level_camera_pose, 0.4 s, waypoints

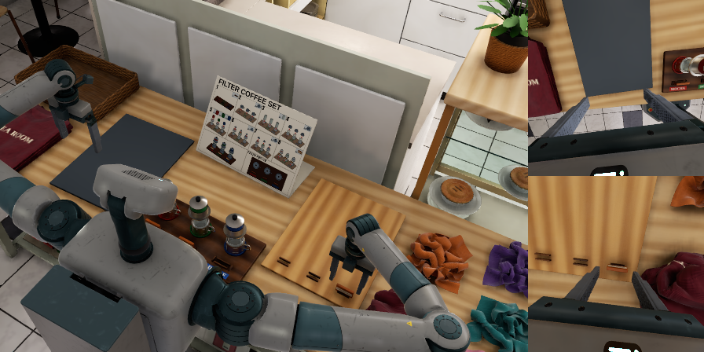R 289 1308 794, -1 100 0, 86 1 -51, 76. L -550 1145 1199, 0 100 0, 89 0 -46, 128. Base. Camera 1381, 3 73 68, 100 -3 0
R572827449499600500586501449076 L363786550500600500589500454128 B500500500

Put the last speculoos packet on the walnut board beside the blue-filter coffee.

R573836448500600500586500449076 L362786550
